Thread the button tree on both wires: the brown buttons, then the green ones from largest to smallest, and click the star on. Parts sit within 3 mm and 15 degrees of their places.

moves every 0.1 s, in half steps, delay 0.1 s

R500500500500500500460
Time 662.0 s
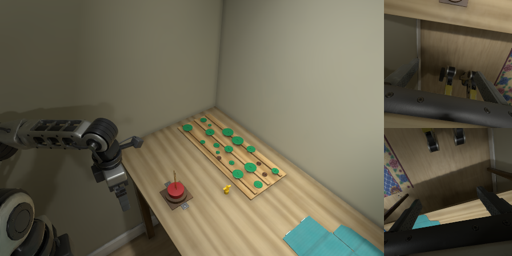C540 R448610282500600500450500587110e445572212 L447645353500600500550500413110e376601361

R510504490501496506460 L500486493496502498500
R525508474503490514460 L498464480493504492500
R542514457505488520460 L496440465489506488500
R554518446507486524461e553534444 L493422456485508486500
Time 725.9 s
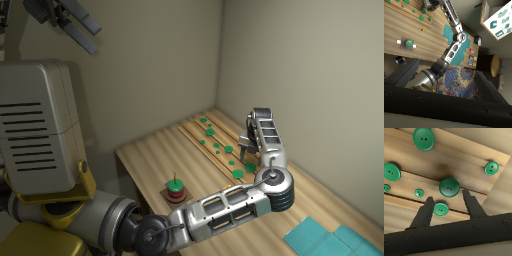C540 R556675408500600499591500458057e547618337 L450545372568570480541441431110e376568378

hold
hold
R498518501
R498534501
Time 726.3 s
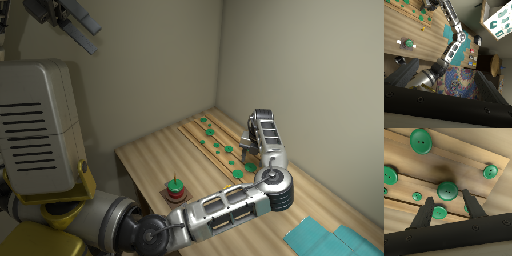C540 R557676408500600500591500458057e547619337 L450545372568570480541441431110e376568378

R500536500
R500524500
R500512500
R500504500
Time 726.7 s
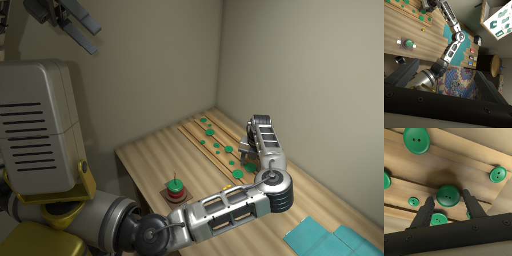C540 R557683408500600500591500458057e548621337 L450545372568570480541441431110e376568378

hold
hold
R500500500500500500486
hold
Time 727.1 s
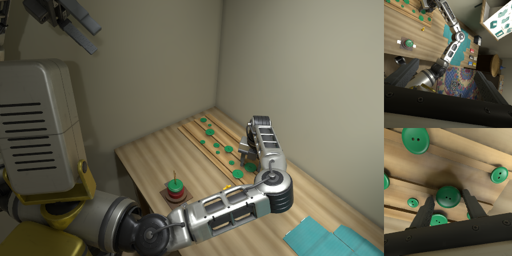C540 R557683408500600500591500458052e548621337 L450545372568570480541441431110e376568378

hold
hold
R500488500500500500495
R499466498
R485446495
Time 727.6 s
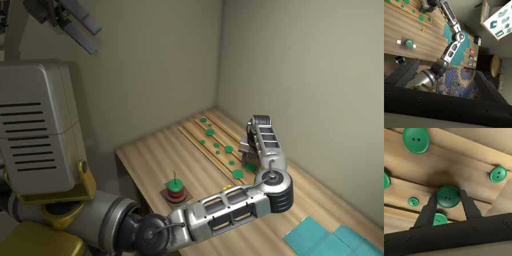C540 R557682408500600500591500458047e548621337 L450545372568570480541441431110e376568378

R463438487
R441440478500498500500
R423448470500496500500e500478472
R413454464498496501500
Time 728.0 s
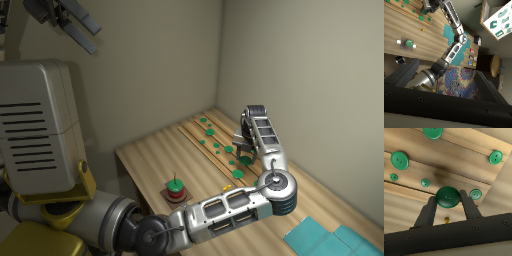C540 R548669405500600500591500459047e548617333 L450545372568570480541441431110e376568378

R410458464498496501500
R408460465498494501500
R408460465
R407460463498496501500
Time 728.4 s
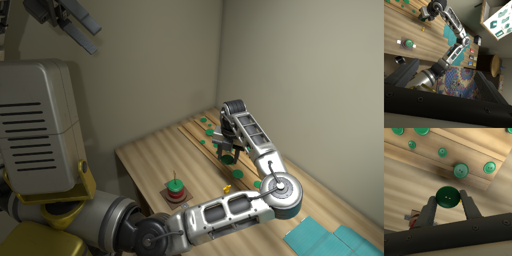C540 R528660397501600500593499462047e548614329 L450545372568570480541441431110e376568378

R407460463499494503500e489472497
R408462465499494503500e485466502
R407466466498496501500
R408476465498496501500
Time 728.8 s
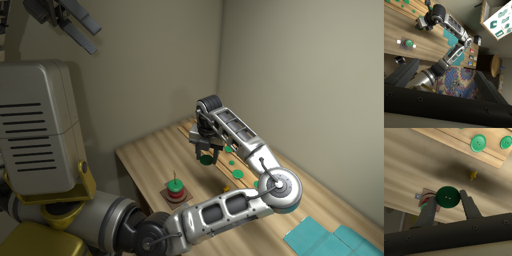C540 R509652389500600500594500465047e546608328 L450545372568570480541441431110e376568378

R415488468
R426500471501498502500
R436506477501498502500
R448508481
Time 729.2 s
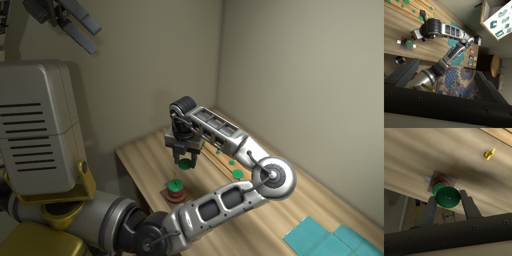C540 R492650382500600500594500467047e542602331 L450545372568570480541441431110e376568378

R462508485498498501500
R476506491
R489502497
hold
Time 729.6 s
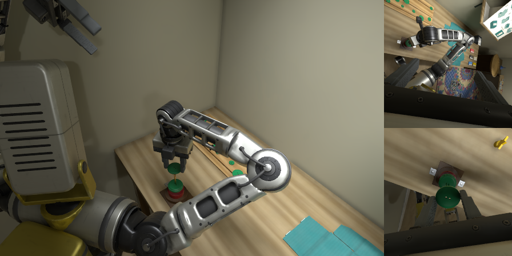C540 R484651380500600499595500468047e540599334 L450545372568570480541441431110e376568378

hold
R500508500500502500500
R502514499
R503516501500502500500e502500499
R501516502e500498500
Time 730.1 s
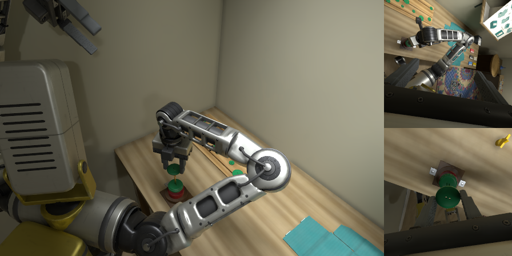C540 R484652380500600499595500467047e540600334 L450545372568570480541441431110e376568378

R498518501
R500522500
R500534500
R500550500
